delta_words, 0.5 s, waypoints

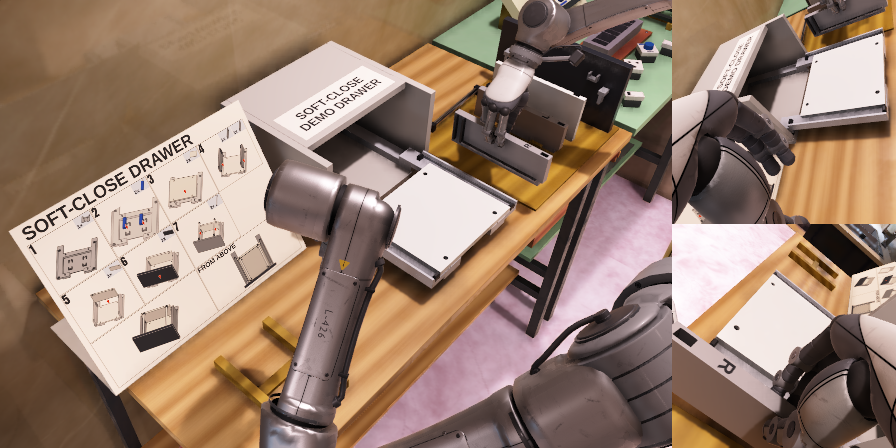R 330 848 1084, 0 100 1, -67 1 -74, 10, tips 16 36 134, 25 64 135, 6 63 136, -11 47 60. L -6 713 645, 0 100 0, -13 0 -99, 46, tips 13 -20 134, 25 -82 136, 6 -82 135, -11 -82 131. Base. Camera 976, 0 71 70, 100 0 0

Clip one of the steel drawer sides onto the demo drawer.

R left 67 up 2 near 45 tipaway 0 close 10t502523492i498490496m500488494r500500500 L left 1t500500500i500500500r500500500 B500500500
